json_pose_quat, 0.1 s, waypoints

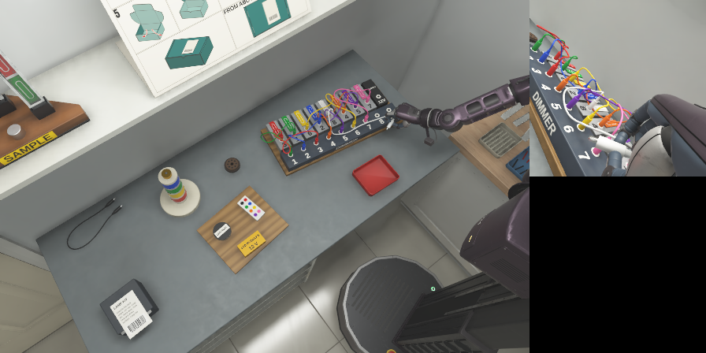R 480 -295 118, 42 7 -91, 90 13 42, 0, tips 14 29 90, 16 46 91, 6 38 53, -8 36 47, -18 35 43. Base. Camera 329 533 1261, 28 -32 -91, -77 -64 -2
{"arm": {"position": [0.480, -0.295, 0.118], "rotation": [0.136, 0.637, 0.740, 0.168], "gripper": 0.000, "thumb": [0.014, 0.029, 0.090], "index": [0.016, 0.046, 0.091], "middle": [0.006, 0.038, 0.053], "ring": [-0.008, 0.036, 0.047], "little": [-0.018, 0.035, 0.043]}, "base": [0.000, 0.000, 0.000]}

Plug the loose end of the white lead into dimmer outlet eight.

{"arm": {"position": [0.490, -0.302, 0.125], "rotation": [0.202, 0.597, 0.764, 0.138], "gripper": 0.001, "thumb": [0.018, 0.052, 0.073], "index": [0.021, 0.025, 0.073], "ring": [-0.009, 0.035, 0.047]}, "base": [-0.001, 0.000, 0.000]}
